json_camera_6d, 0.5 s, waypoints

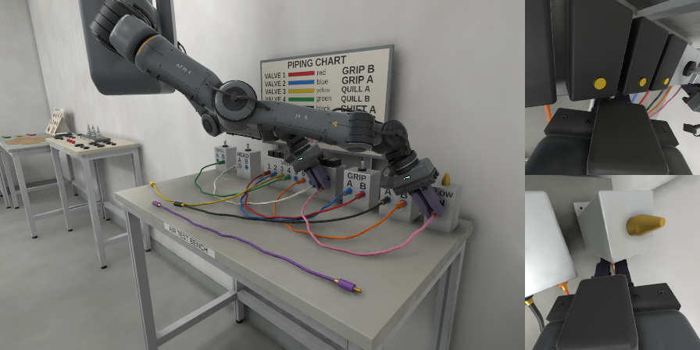R 407 86 740, 55 84 3, 58 -36 -73, 13. L 186 33 959, 52 85 5, 60 -32 -74, 14. Base. Camera 344, -3 -96 -26
{"right": {"position": [0.407, 0.086, 0.740], "rotation": [0.601, -0.417, 0.682, 0.583, -0.356, -0.731], "gripper": 0.013}, "left": {"position": [0.186, 0.033, 0.959], "rotation": [0.613, -0.412, 0.675, 0.596, -0.320, -0.736], "gripper": 0.014}, "base": [0.000, 0.000, 0.000]}

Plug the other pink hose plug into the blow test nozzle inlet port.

{"right": {"position": [0.408, 0.085, 0.741], "rotation": [0.602, -0.415, 0.682, 0.583, -0.355, -0.731], "gripper": 0.000}, "left": {"position": [0.194, 0.030, 0.969], "rotation": [0.596, -0.426, 0.680, 0.604, -0.320, -0.730], "gripper": 0.000}, "base": [0.000, 0.000, 0.000]}
